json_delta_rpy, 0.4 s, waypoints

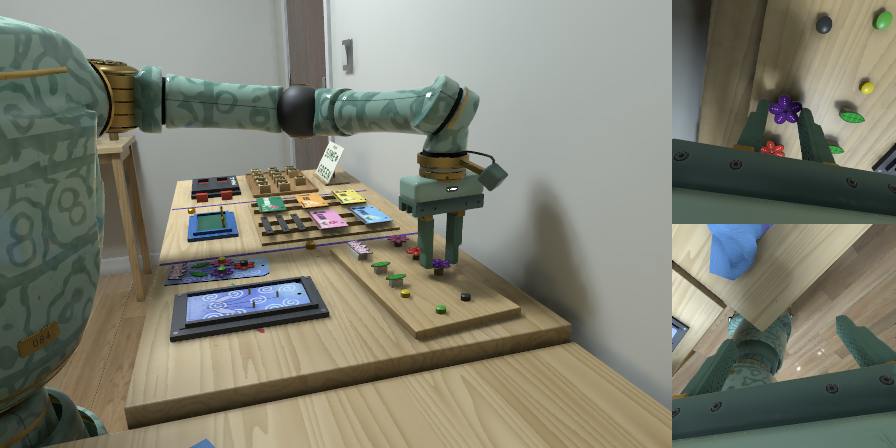R 385 -255 1025, 0 0 -100, 0 -100 0, 110. L 638 265 838, 0 -1 -100, -77 -64 1, 33. Base. Camera 702 -398 1103, -30 90 -31, 95 30 -3

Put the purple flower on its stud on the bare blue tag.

{"right": {"position": {"x": -0.2, "y": -0.2, "z": 0.1}}, "left": {"position": {"x": -37.8, "y": -24.9, "z": 26.0}, "rotation": {"roll": -0.1, "pitch": -0.6, "yaw": -5.1}, "grip": 0.21}, "base": {"forward": 0.1, "left": 0.1, "turn_left": 0.0}}
